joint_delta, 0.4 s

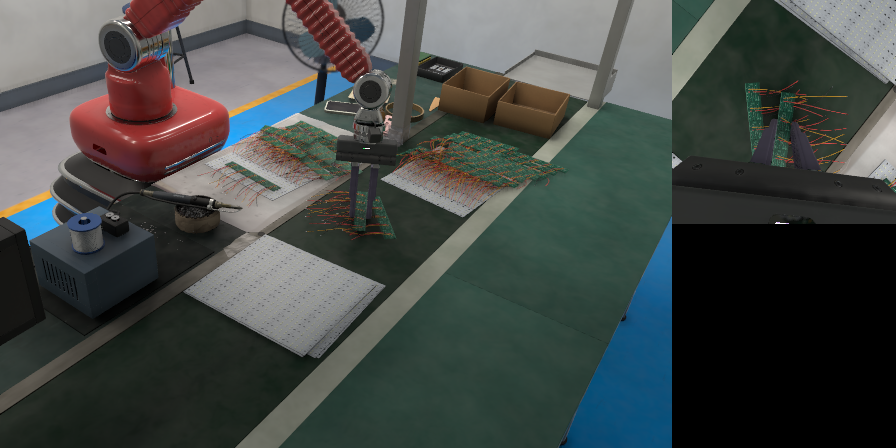R joints -10 43 91 -18 43 83, 658 57 16, 11 -19 -98, -87 -50 0, 25. Camera 1272 -1019 789, -44 71 -55, 82 57 7

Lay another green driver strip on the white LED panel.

R500477504507519491495
